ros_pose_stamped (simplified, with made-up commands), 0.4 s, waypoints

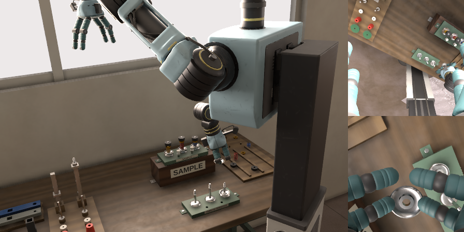R 211 -150 126, -27 -19 -94, -56 83 0, 9, tips 19 -14 107, 19 11 105, -19 20 109, -19 -20 109. L 559 115 606, 0 0 -100, 0 -100 0, 112, tips 19 66 131, 19 -66 131, -19 -66 131, -19 66 131. Base. Camera -323 847 777, 57 -73 -37, -80 -59 -5
right_pose: {position: {x: 0.2109, y: -0.1495, z: 0.1262}, orientation: {x: 0.291, y: -0.942, z: 0.053, w: 0.162}}
right_gripper: {position: 0.0085}
right_thumb: {thumb_x: 0.0186, thumb_y: -0.0139, thumb_z: 0.1066}
right_index: {index_x: 0.0186, index_y: 0.0108, index_z: 0.1052}
right_middle: {middle_x: -0.0186, middle_y: 0.0202, middle_z: 0.1092}
right_ring: {ring_x: -0.0186, ring_y: -0.0197, ring_z: 0.1095}
left_pose: {position: {x: 0.5590, y: 0.1153, z: 0.6063}, orientation: {x: -1.000, y: 0.000, z: 0.001, w: 0.001}}
left_gripper: {position: 0.1117}
left_thumb: {thumb_x: 0.0186, thumb_y: 0.0661, thumb_z: 0.1310}
left_index: {index_x: 0.0186, index_y: -0.0661, index_z: 0.1310}
left_middle: {middle_x: -0.0186, middle_y: -0.0661, middle_z: 0.1310}
left_ring: {ring_x: -0.0186, ring_y: 0.0661, ring_z: 0.1310}
base: {forward: 0.0000, left: 0.0000, turn_left: 0.000}

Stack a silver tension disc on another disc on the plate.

right_pose: {position: {x: 0.1946, y: -0.0528, z: 0.1077}, orientation: {x: 0.375, y: -0.912, z: 0.066, w: 0.155}}
right_gripper: {position: 0.0083}
right_thumb: {thumb_x: 0.0186, thumb_y: -0.0138, thumb_z: 0.1065}
right_index: {index_x: 0.0186, index_y: 0.0110, index_z: 0.1049}
right_middle: {middle_x: -0.0186, middle_y: 0.0121, middle_z: 0.1047}
right_ring: {ring_x: -0.0186, ring_y: -0.0113, ring_z: 0.1050}
left_pose: {position: {x: 0.5590, y: 0.1166, z: 0.6061}, orientation: {x: -1.000, y: 0.000, z: 0.001, w: 0.001}}
base: {forward: 0.0001, left: 0.0000, turn_left: 0.000}
